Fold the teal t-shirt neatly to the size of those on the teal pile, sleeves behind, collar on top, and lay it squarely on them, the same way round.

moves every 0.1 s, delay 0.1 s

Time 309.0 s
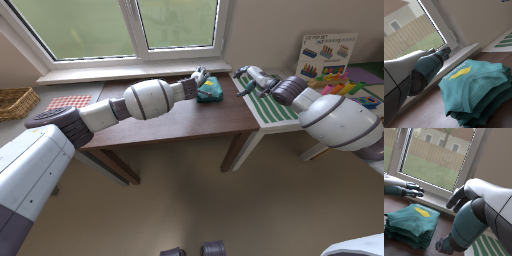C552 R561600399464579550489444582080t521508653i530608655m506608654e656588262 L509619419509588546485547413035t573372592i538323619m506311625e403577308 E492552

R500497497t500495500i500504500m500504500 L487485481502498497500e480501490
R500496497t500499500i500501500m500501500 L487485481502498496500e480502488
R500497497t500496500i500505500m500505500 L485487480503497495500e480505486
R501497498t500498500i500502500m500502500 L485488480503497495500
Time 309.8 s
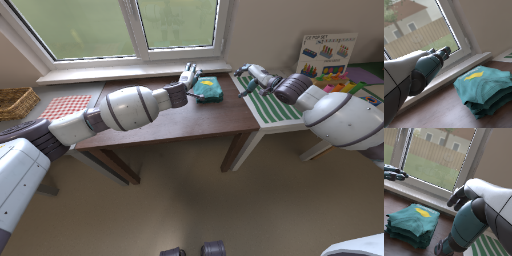C552 R561597397464580548489445583095t521500654i530615655m505615654e657585262 L498608403515583554497555416035t573372592i538323619m506311625e386581297 E492552

R500497498t501495500i500505500m500505500 L486496482504497495500e484507484
R500498499499500500500t500498500i500502500m500502500 L487496483503497495500
R500499499t500496500i500505500m500505500 L488498484503497495500
R501499498t500494499i499506500m500507500 L489498486503497496500
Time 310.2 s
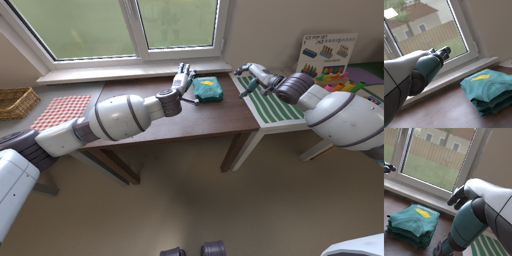C552 R561596396464580548489445583104t521496654i530620655m505620655e658584261 L492605396518579559505559420035t573372592i538323619m506311625e380584290 E492552

Rt500491499i500509499m501509500 L492500491502498497500
Rm501507500
Ri500503499 L499501500
R500500501
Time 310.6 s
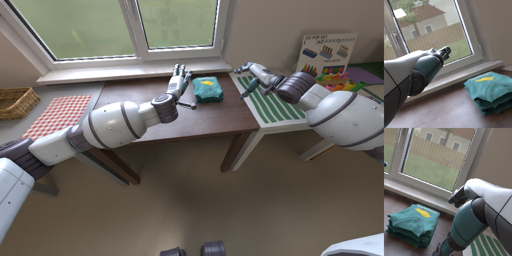C552 R562595396464580548489446583119t521488652i530628654m506629655e658583261 L489604392520576562510561422035t573372592i538323619m506311625e377587286 E492552

Rt500499500
hold
hold
hold
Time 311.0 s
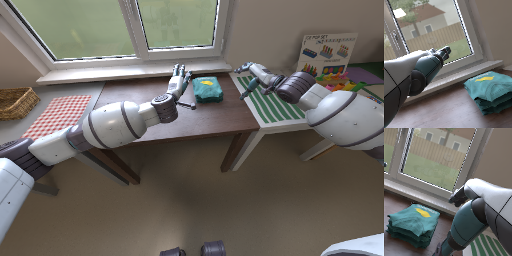C552 R562595396464580548489446583119t521486652i530629654m506630655e658583261 L489605392520576562510561422035t573372592i538323619m506311625e377587286 E492552

hold
hold
hold
hold
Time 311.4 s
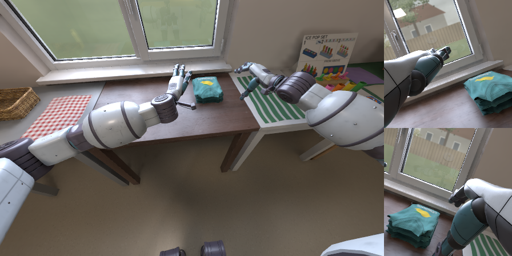C552 R562595396464580548489446583119t521486652i530629654m506630655e658583261 L489605392520576562510561422035t573372592i538323619m506311625e377587286 E492552

hold
hold
hold
hold
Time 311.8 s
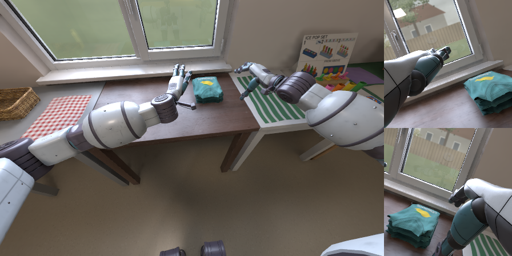C552 R562595396464580548489446583119t521486652i530629654m506630655e658583261 L489605392520576562510561422035t573372592i538323619m506311625e377587286 E492552

done
